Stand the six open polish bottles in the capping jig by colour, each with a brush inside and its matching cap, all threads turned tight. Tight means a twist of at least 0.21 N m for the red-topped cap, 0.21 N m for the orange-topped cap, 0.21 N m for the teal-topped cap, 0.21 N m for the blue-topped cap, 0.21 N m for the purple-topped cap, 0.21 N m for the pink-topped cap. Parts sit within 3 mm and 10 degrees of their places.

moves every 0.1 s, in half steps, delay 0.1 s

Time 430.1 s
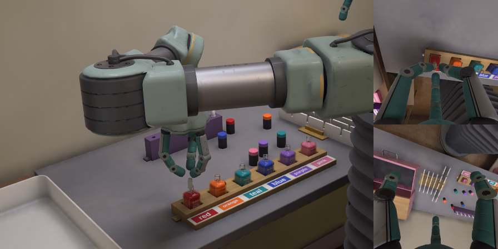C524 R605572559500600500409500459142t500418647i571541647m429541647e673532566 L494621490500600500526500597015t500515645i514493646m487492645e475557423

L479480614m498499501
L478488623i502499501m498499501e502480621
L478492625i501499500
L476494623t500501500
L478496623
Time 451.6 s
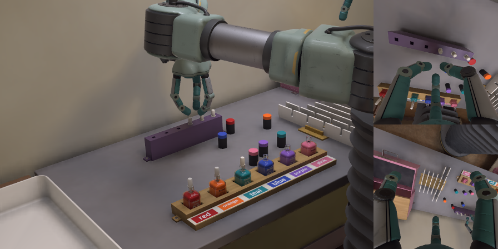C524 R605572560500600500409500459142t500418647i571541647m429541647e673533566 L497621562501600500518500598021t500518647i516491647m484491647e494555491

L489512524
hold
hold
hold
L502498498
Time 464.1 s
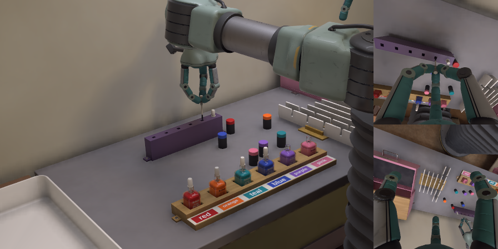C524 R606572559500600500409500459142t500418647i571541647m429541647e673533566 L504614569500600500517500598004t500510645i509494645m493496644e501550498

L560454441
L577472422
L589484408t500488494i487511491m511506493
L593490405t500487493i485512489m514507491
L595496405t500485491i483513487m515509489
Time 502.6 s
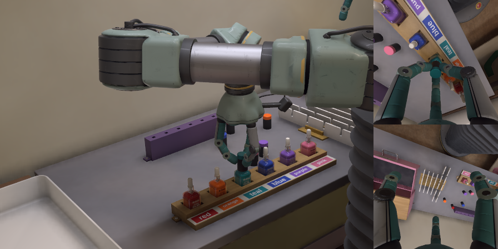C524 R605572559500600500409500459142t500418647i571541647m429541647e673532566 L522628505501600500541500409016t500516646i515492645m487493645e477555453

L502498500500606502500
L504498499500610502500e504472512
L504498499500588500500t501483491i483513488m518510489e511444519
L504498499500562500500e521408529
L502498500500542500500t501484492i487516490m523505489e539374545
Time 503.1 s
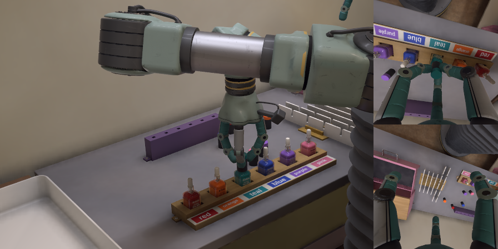C524 R605572559500600500409500459142t500418647i571541647m429541647e673533566 L522628505500600500472500404016t500516646i511490644m483498645e478545456

L500496500500526500500t500484491m524503488e538392541
L498496500i489517490m526502488
Li490518490m526501488
hold
Lt500485492i491519490m526499488
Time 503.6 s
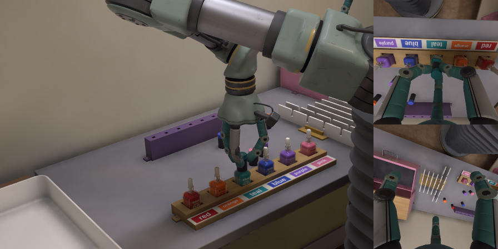C524 R606572559500600500409500459142t500418647i571541647m429541647e673532566 L522628505500600499461500408016t500516645i510490644m483498646e483531460

hold
Li491520490m527499488
hold
Li492521490m527498488
Li492522489m528497487
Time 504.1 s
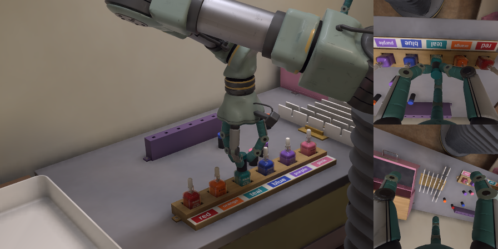C524 R605572559500600500409500459142t500418647i571541647m429541647e673532566 L522628505500600500461500408016t500516645i510490644m483497646e483531460

hold
hold
Lt499485492i492522489m528496487
hold
hold
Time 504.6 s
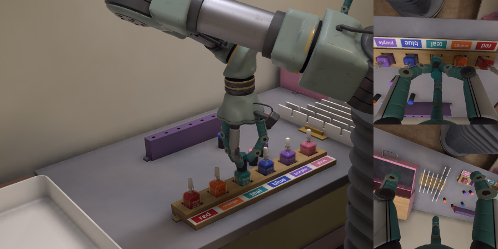C524 R605572559500600500409500459142t500418647i571541647m429541647e673532566 L522628505500600500462500408016t500516645i511490644m483497646e483531460

Lt499491496i492511494m518500493
L502496500t500498499i499503499m503500499
Lt500501500i501500500m499499500
L500496500t500502500i503500500m499498500
Lt500503500i504499500m498497500
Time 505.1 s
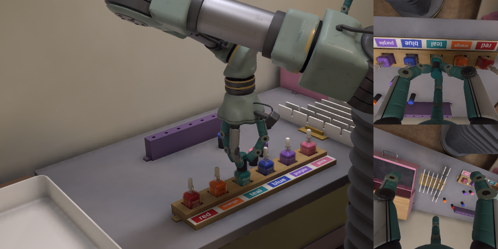C524 R605572559500600500409500459142t500418647i571541647m429541647e673532566 L522628505500600500461500408020t500518646i512488645m481497646e483531460

L502494500500496500500t500505500i506499500m495495500
L504476499500468502500t500506500i507499501m496494500e490516487
L504458501500436502500i506499501m498494500e484524476
L506448511500404500500
L510450525500386500500t500501501i502500501m501497501
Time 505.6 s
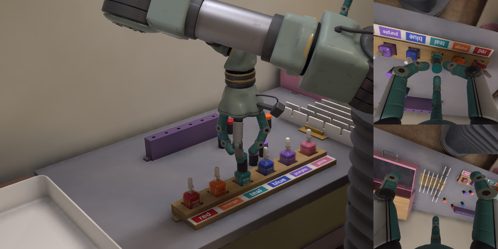C524 R605572559500600500409500459142t500418647i571541647m429541647e673532566 L522622506500600500493500400033t500525646i520487646m478489646e481534457

L514462540500378500500i502500501
L520476552500374500500m500499500
L521488558500374500500
L521492560500374500500
L521496558500374500500
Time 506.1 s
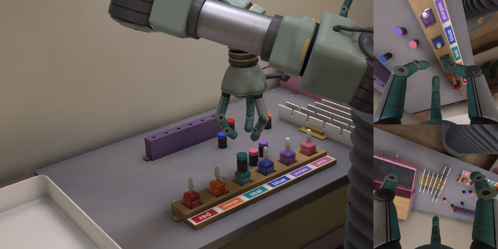C524 R605572560500600500409500459142t500418647i571541647m429541647e673532566 L526617517500600499578500438035t500526647i522487647m478487646e484535466

L521500558502374500500e521516558
L521506562500372502500e523516561
L522516564500378502500e526526565
L519542550500410500500e520540556
L513566532502446500500
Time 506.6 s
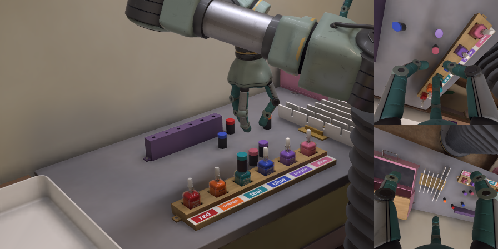C524 R606572559500600500409500459142t500418647i571541647m429541647e673532566 L530620531500600499597500526035t500526647i522487647m478487646e488540479

L506570513502476500500
L502558502
L502534498
hold
hold
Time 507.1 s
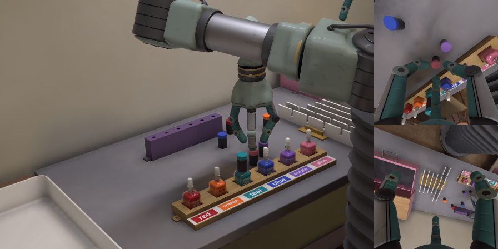C524 R605572559500600500409500459142t500418647i571541647m429541647e673532566 L531632533500600500593500536035t500526647i522487647m478487646e489547482

hold
hold
L501510496
L501520494
L501528494
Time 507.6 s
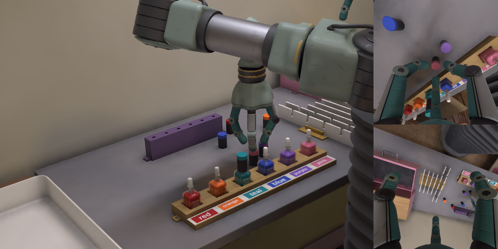C524 R606572559500600500409500459142t500418647i571541647m429541647e673532566 L531634533500600500593500536035t500526647i522487647m478487646e489548482

L501528496
L502522498
L502514498
hold
L500500500
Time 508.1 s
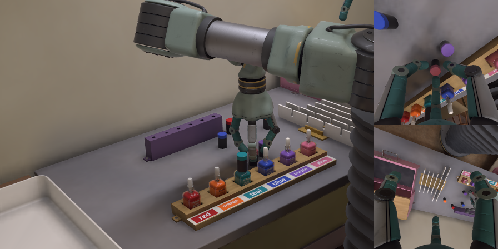C524 R605572559500600500409500459142t500418647i571541647m429541647e673532566 L531639532500600500593500536035t500526647i522487647m478487646e489552483

hold
hold
hold
L502498498t500495500i496502500m503502500
L502500498t500494500m504502500
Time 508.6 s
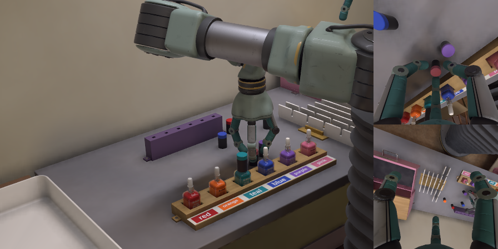C524 R605572559500600500409500459142t500418647i571541647m429541647e673532566 L531639533500600500593500536033t500524647i521488647m478488646e489552483

Lt500494500i496503500m504502500
Lt500496500i496502500m504502500
Lt500497499i497502499m503501499
Lt500491496i489506495m511506495
L502496498t500498499i498501499m501501499
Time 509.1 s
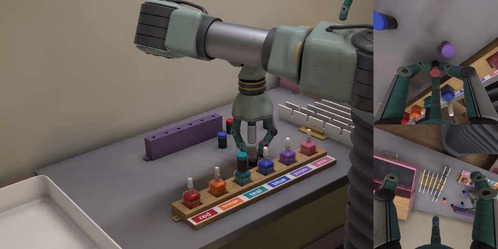C524 R605572559500600500409500459142t500418647i571541647m429541647e673532566 L531639533500600500593500536019t500517646i515491646m484491645e489552483

L502492498t500496499i496503498m504502499
L502474498t500493497i492505496m507505496
L500450498t500491496i490506495m510506495
L500416498t500492496
L502396498500498500500t500493497i491505496m509505496
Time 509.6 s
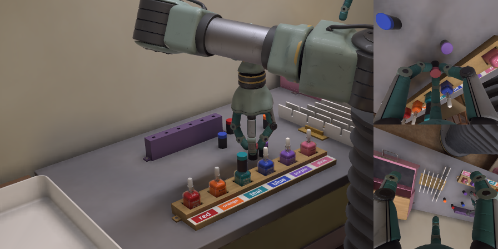C524 R605572559500600500409500459142t500418647i571541647m429541647e673532566 L531632533500600500593500536017t500516646i514492645m485491645e489547482

L508398499500478500500m508505496
L514420498500454500500
L524448498498420500500
L532468499498396500500i492505496
L540480500500380500500
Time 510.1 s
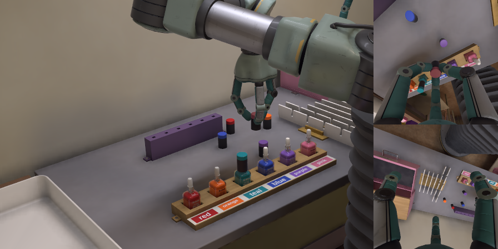C524 R605572559500600500409500459142t500418647i571541647m429541647e673532566 L534615533500600500570500571017t500516646i514492646m485491645e490539481

L540488500500376500500t500494497
L540490498500376500500e516510528
L538492498500374500500
L538492498500374500500
L538496498500374500500
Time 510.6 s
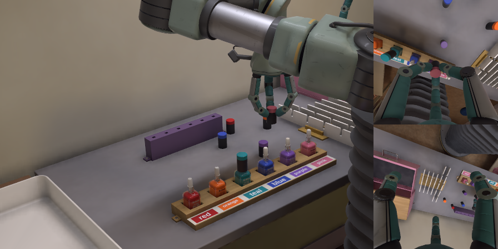C524 R606572559500600500409500459142t500418647i571541647m429541647e673532566 L543613533500600500481500598017t500516646i514492646m485491645e492542486

L536496499500376500500
L536496499500376500500
L538496498500374500500
L538498498500374500500
L538498498500374500500
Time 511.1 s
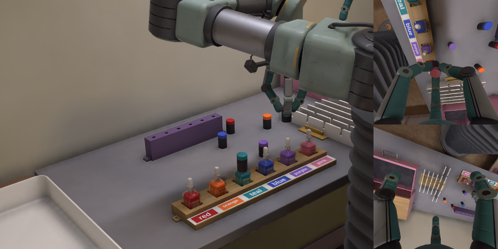C524 R606572559500600500409500459142t500418647i571541647m429541647e673532566 L550613533500600500412500548017t500516646i514492646m485491645e494546490

L540500500500374500500
L542502500500374500500
L542506500500378500500
L538512498500398500500
L532516497500424500500
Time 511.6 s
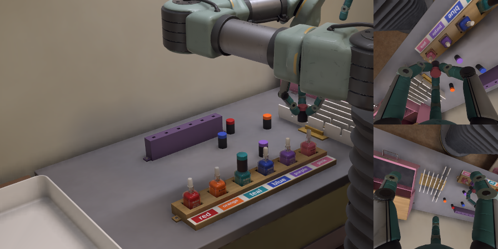C524 R606572559500600500409500459142t500418647i571541647m429541647e673532566 L559614533500600500411500455017t500516646i514492646m485491645e499554497

L520514497500456500500t500493497i491505496m508506496
L508508499
L502502498
hold
hold
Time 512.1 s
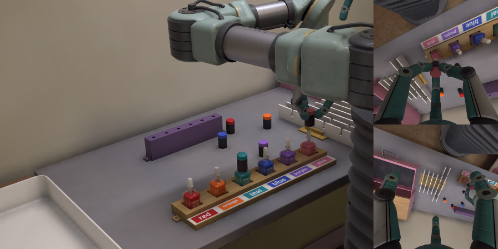C524 R606572559500600500409500459142t500418647i571541647m429541647e673532566 L563617533500600500426500433017t500516646i514492646m485492645e502559499

hold
Li493504496m508505497
L500498498
hold
Lt500494498
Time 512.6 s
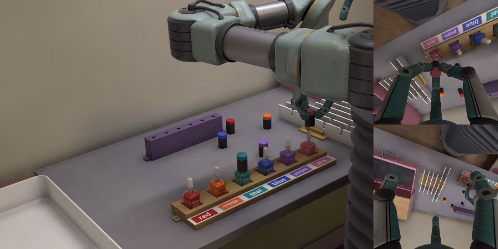C524 R606572559500600500409500459142t500418647i571541647m429541647e673532566 L563617533500600500425500433017t500516646i514492646m484491646e502559499

Li494504497m507504497
hold
Lt500495498i495503498m506503497
Lt500496498i496503499m505503498
Li497502498m503503498
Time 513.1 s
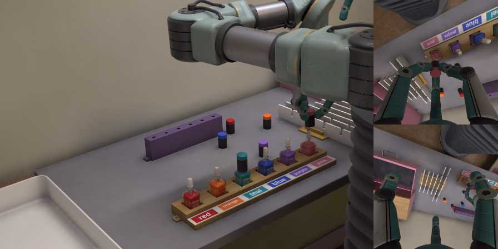C524 R606572559500600500409500459142t500418647i571541647m429541647e673532566 L563617533500600500425500433018t500516646i514492646m485491646e502559499

L499498496t500497499i497502499m502502499
Lt500498499i498501499
Lt500497499i497502499
hold
Li497502499
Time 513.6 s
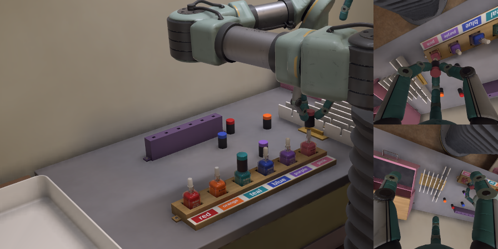C524 R606572559500600500409500459142t500418647i571541647m429541647e673532566 L562617533500600500425500433019t500517646i515491646m484491646e501559499

L500500500
L498504500t500498499i498501499
L498512500i499501499m502501499
L500524498
L502532498
